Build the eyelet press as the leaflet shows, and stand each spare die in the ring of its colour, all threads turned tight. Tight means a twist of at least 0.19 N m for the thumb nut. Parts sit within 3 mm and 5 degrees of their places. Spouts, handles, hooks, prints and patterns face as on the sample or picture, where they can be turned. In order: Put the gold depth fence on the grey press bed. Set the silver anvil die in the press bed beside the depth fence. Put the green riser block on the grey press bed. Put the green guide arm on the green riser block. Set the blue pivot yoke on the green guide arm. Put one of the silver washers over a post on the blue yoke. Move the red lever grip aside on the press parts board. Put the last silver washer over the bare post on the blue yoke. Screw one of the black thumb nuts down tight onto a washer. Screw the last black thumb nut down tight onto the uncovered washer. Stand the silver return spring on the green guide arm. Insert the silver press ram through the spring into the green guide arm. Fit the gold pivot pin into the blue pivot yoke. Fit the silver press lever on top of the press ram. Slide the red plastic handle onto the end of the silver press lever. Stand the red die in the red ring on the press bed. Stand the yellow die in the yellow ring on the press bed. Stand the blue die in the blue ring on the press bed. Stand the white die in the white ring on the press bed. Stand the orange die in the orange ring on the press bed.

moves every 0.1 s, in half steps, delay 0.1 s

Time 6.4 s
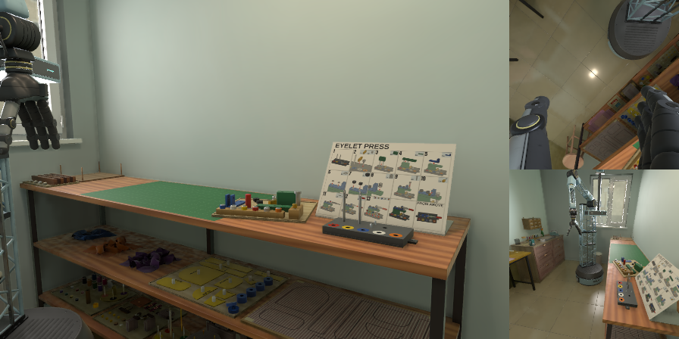C507 R351509481500600500495500600152t500408676i530590678m500590678r470590678e310332495

hold
B500500497
B500500491
B500500481
B500500470
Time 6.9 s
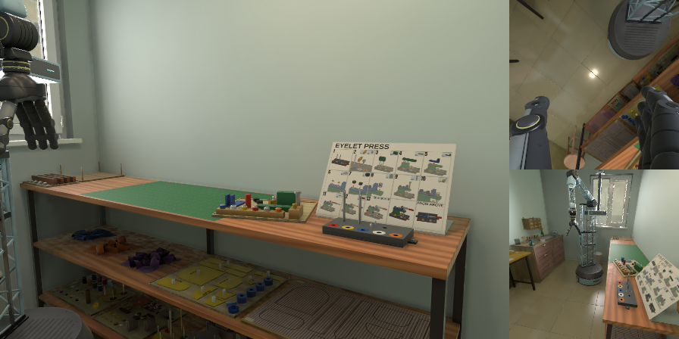C507 R349509478500600500498500600152t500408676i530590678m500590678r470590678e308332493

R498500498 B500500461
B500500453
R498500500 B500500445
R498500500 B500500438
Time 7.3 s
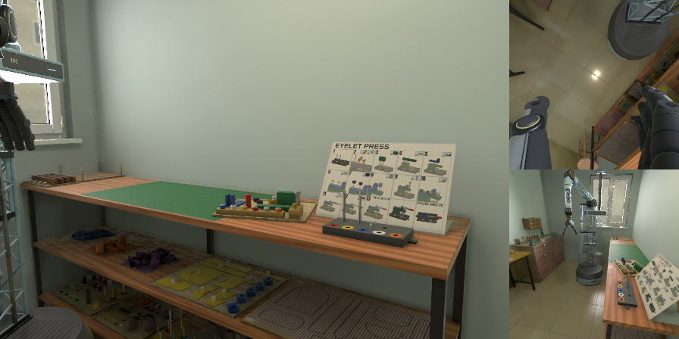C507 R334509466500600500511500599152t500408676i530590678m500590678r470590678e295332486

B500500432
B500500428
B500500424
B500500422
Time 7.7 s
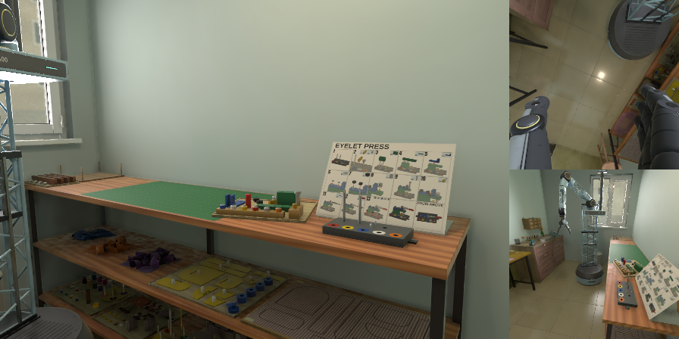C507 R310509452500600500528500596152t500408676i530590678m500590678r470590678e279332480

R498498500 B500500421
B500500421
B500500423
B500500426
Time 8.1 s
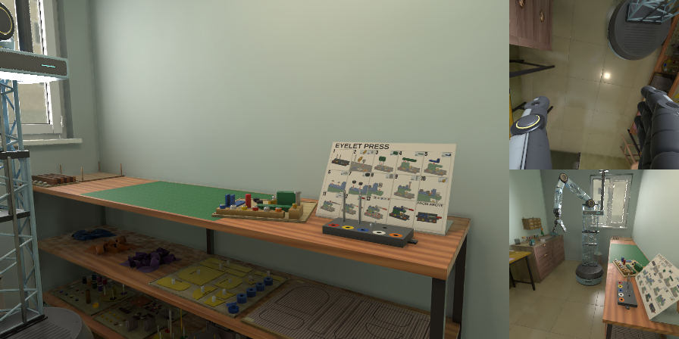C507 R274509441500600500552500585152t500408676i530590678m500590678r470590678e248332476

B500500431
R502500502 B500500436
B500500442
R502500500 B500500449
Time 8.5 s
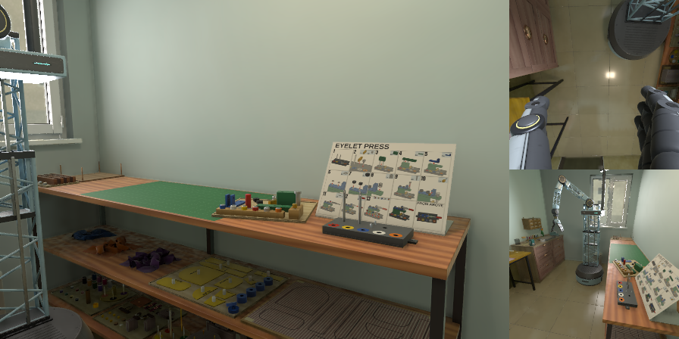C507 R249509438500600500566499575152t500408676i530590678m500590678r470590678e231332477

B500500458
R502500500 B500500467
B500500477
B500500486
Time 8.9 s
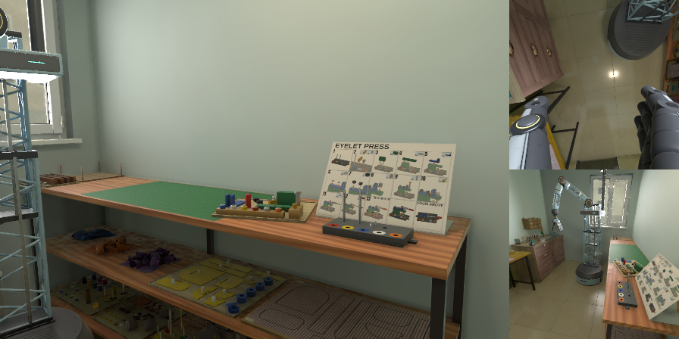C507 R231509439500600500575500567152t500408676i530590678m500590678r470590678e216332480

R504500498 B501500495
B504500500
R502500500 B510500501
B517500501
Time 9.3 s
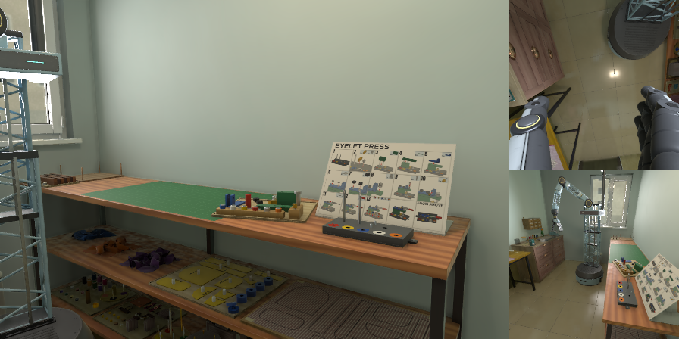C507 R231509439500600500575500566152t500408676i530590678m500590678r470590678e216332480

B524500500
B530500500
B535500500
B541500500
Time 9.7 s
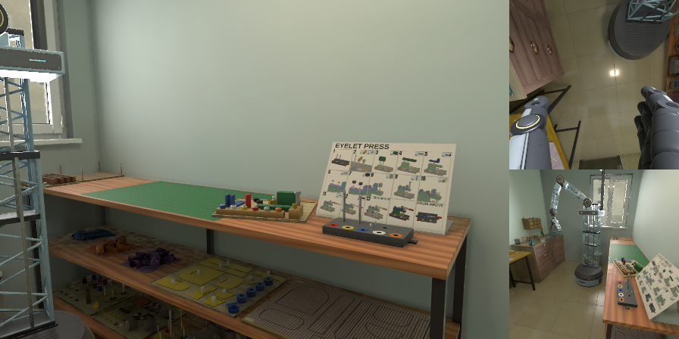C507 R239509429500600500575500566152t500408676i530590678m500590678r470590678e224332470

B546500500
B552500500
B556500501
B560500501
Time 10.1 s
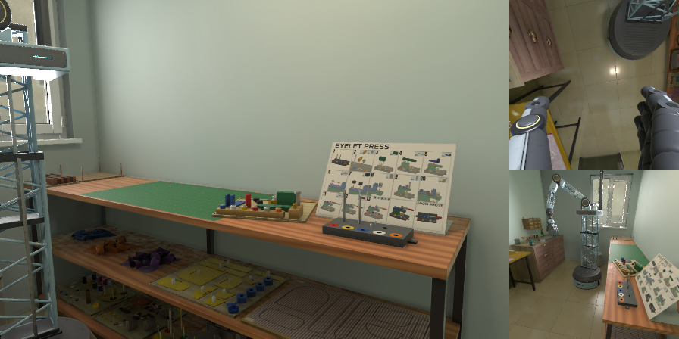C507 R253509413500600500575500566152t500408676i530590678m500590678r470590678e238332454

B564500500
B568500500
B570500500
B572500500
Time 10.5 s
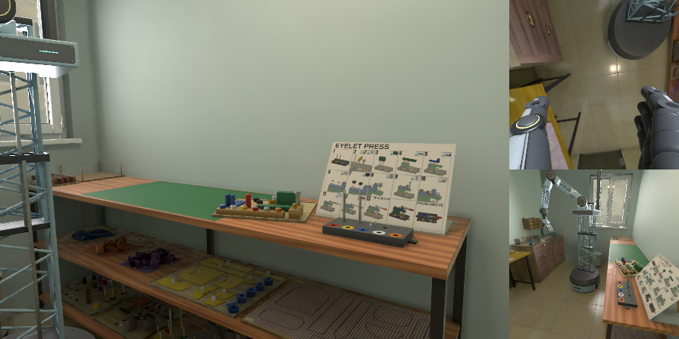C507 R269509395500600500575500566152t500408676i530590678m500590678r470590678e252332438

B574500500
B576500501
B577500501
B577500500
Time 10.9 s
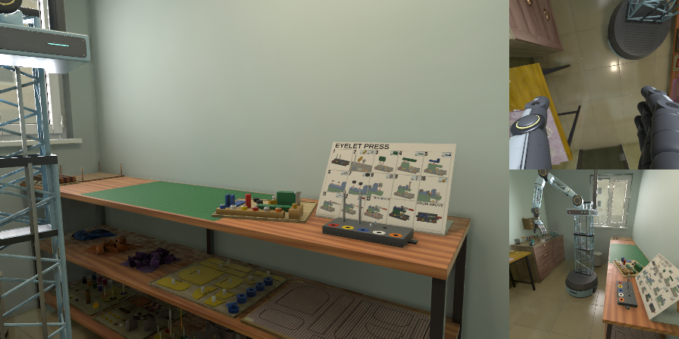C507 R290509371500600500575500566152t500408676i530590678m500590678r470590678e272332415

B576500500
B574500500
B573500500
B571500500
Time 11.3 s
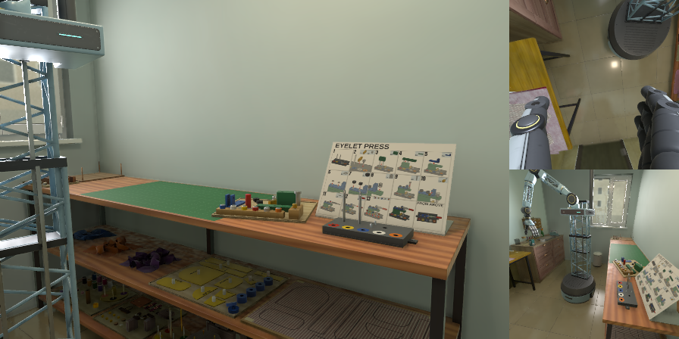C507 R310509347500600500575500566152t500408676i530590678m500590678r470590678e293332391

B569500500
B566500500
B562500501
B558500501
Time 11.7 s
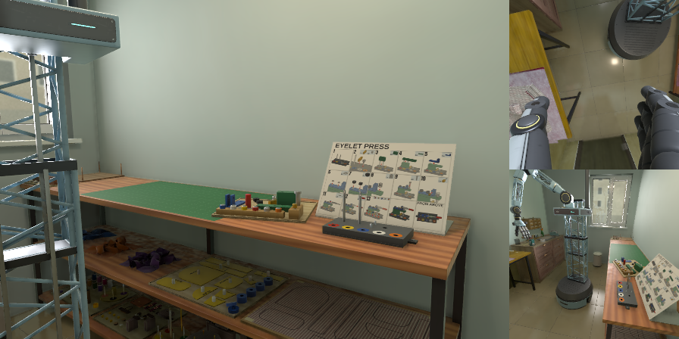C507 R329509325500600500575500566152t500408676i530590678m500590678r470590678e312332369

B554500500
B549500500
B544500500
B538500500
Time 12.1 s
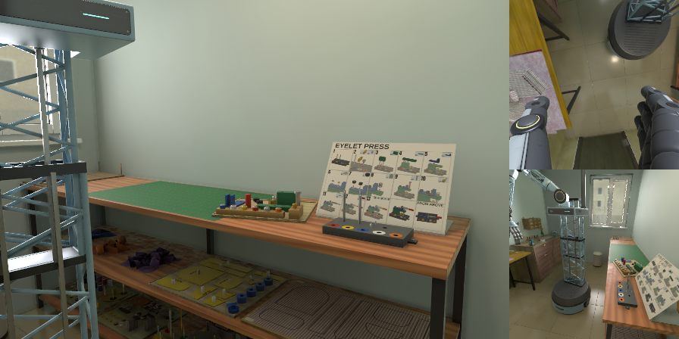C507 R344509308500600500575500566152t500408676i530590678m500590678r470590678e327332351

B532500500
B526500500
B521500500
B514500500
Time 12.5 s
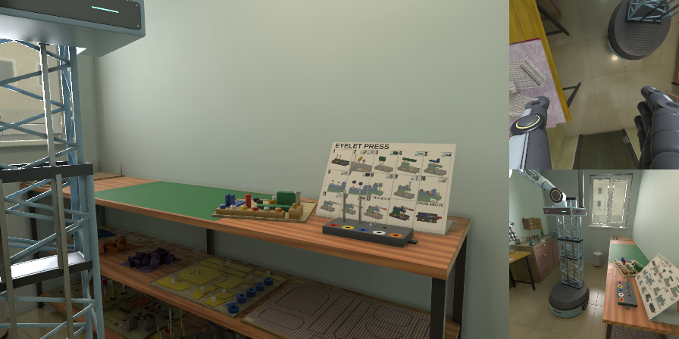C507 R353509298500600500575500566152t500408676i530590678m500590678r470590678e338332339

B507500500
B502500501
B501500505
B503500511
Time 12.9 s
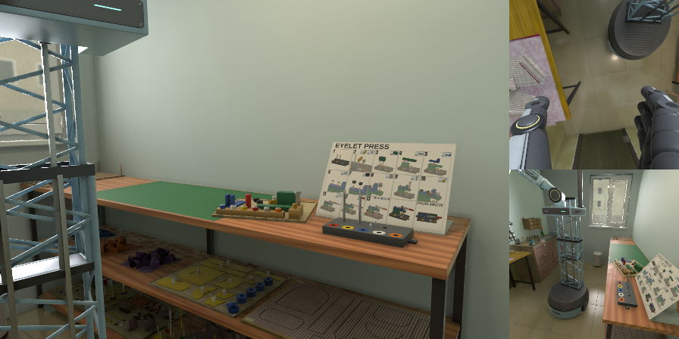C507 R355509297500600500575500567152t500408676i530590678m500590678r470590678e340332337

B504500518
B506500523
R502498500 B507500529
B508500534
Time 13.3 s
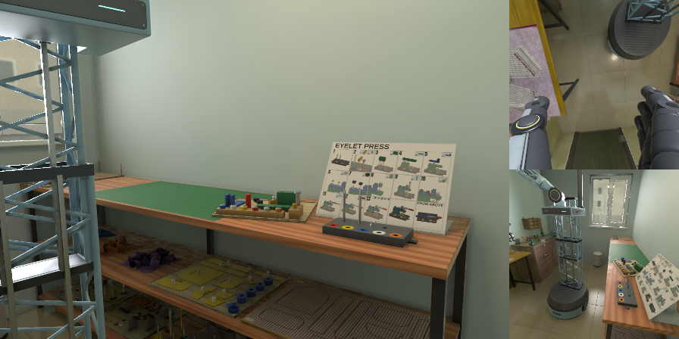C507 R366509294500600500570500571152t500408676i530590678m500590678r470590678e348332334

R504500498 B509501540
B511501545
B512501549
B513501553
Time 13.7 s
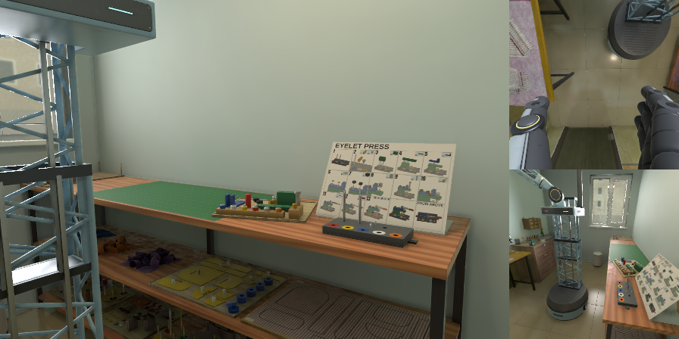C507 R385509292500600500562500579152t500408676i530590678m500590678r470590678e361332330

B514501558
B515501563
B516501567
R502500502 B517501570
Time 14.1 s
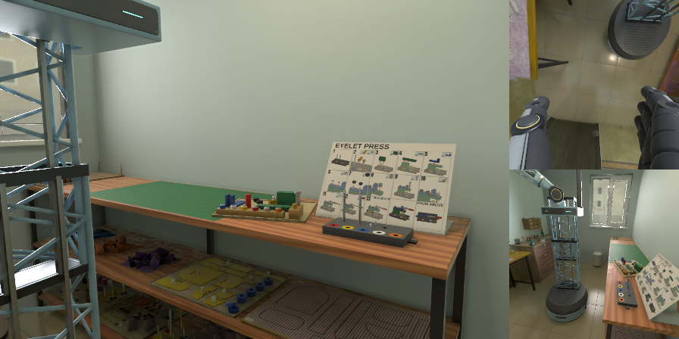C507 R416509292500600500547500588152t500408676i530590678m500590678r470590678e384332326

B518501573
B518502576
B519502578
B519502579
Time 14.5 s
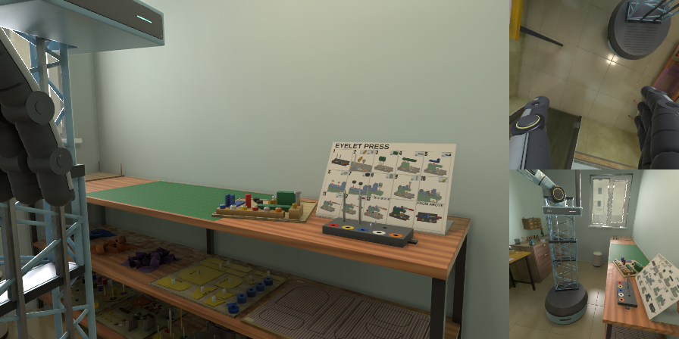C507 R453509300500600500527500596152t500408676i530590678m500590678r470590678e414332326

B520502580
B520502582
B520502583
B520502583
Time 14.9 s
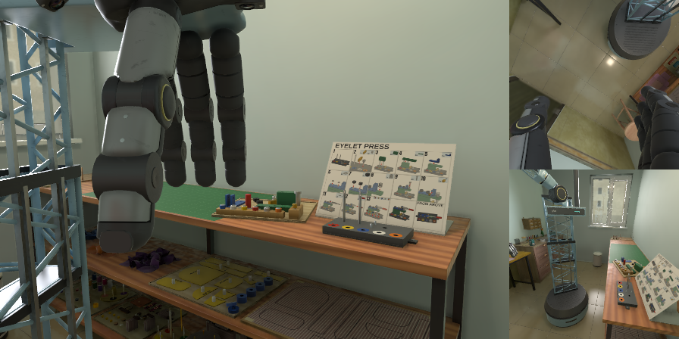C507 R496509321500600500500500600152t500408676i530590678m500590678r470590678e455332337

B520502583
B520502582
B519502581
B519502579
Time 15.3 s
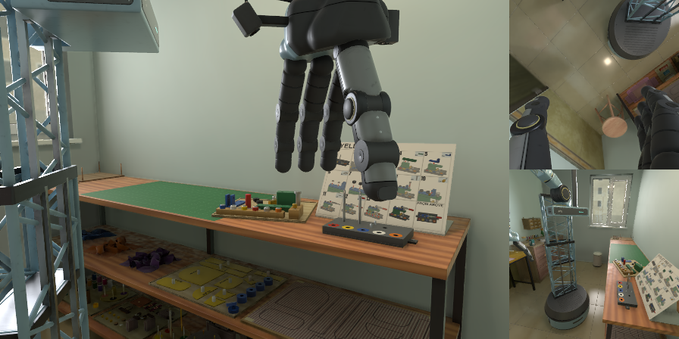C507 R524509346500600500479500598152t500408676i530590678m500590678r470590678e478332350

B519502578
B519502576
B517502573
B516502569
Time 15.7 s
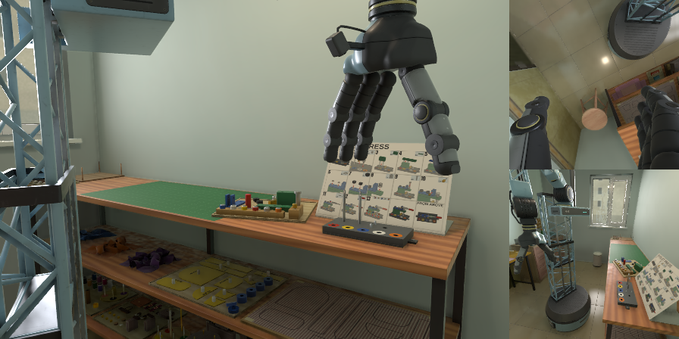C507 R548509378500600500457500590152t500408676i530590678m500590678r470590678e502332372

B516502567
B515502563
B514502559
B513502554
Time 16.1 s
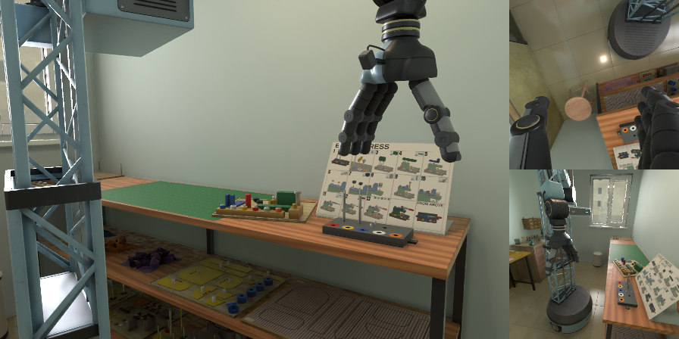C507 R564509412500600500439500579152t500408676i530590678m500590678r470590678e522332400

B512502550
B511501545
B509501540
R500500498 B508501535
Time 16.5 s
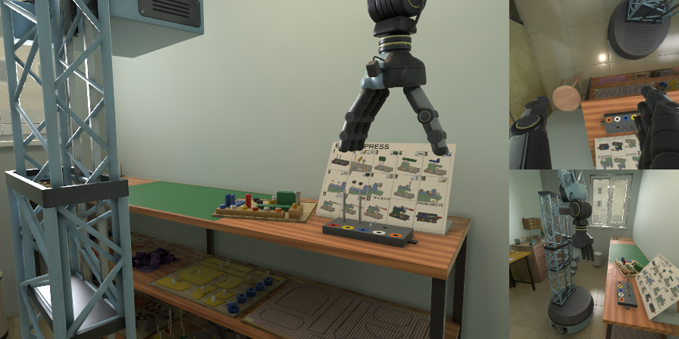C507 R569509432500600500430500571152t500408676i530590678m500590678r470590678e528332413

B507501531
B506501526
R500500500 B504501519
B502501513
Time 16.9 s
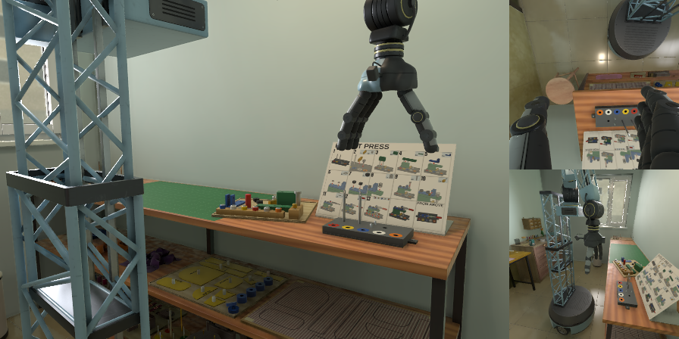C507 R571509447500600500424500565152t500408676i530590678m500590678r470590678e533332427

R498498496 B501501507
hold
hold
hold
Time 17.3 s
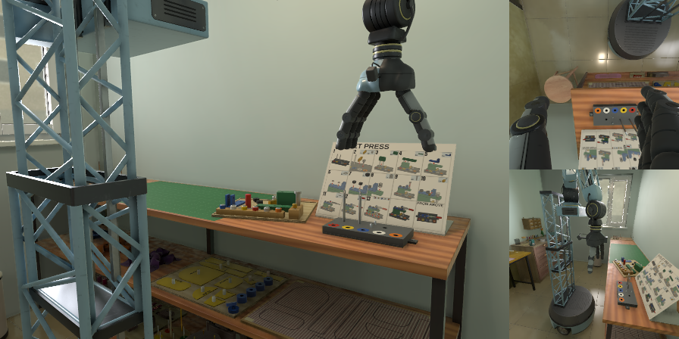C507 R571509449500600500423500564152t500408676i530590678m500590678r470590678e533332428

hold
B500500500
Ri500503499r500503499
Ri500513494r500513494
Ri500520490r500520490
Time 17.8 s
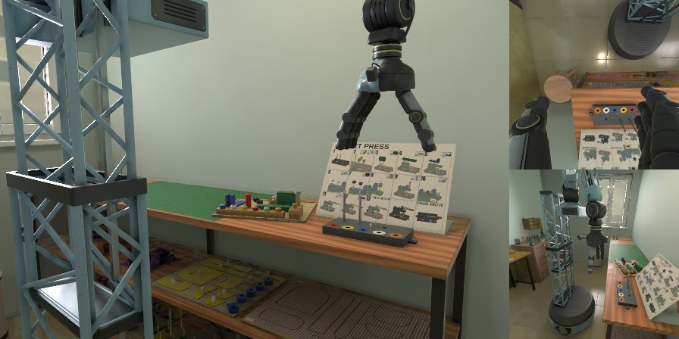C507 R571509449500600500423500564152t500408676i530591678m500590678r470591678e533332428

Ri500528483r500528483
Ri500522485r500522485
Ri500512491r500512491
Ri500506495r500506495
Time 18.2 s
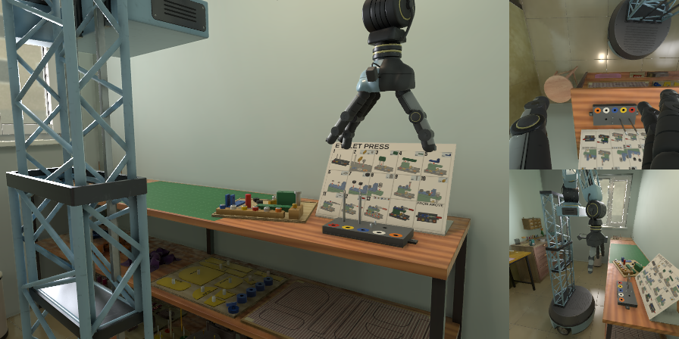C507 R571509449500600500423500564152t500407676i530620661m500590678r470620661e533332428

Ri500503497r500503497
hold
R498498504500502500500i500503498r500503498
R497494512500504502500i500503497r500503497
R490496533498510504500t500504500m500497500
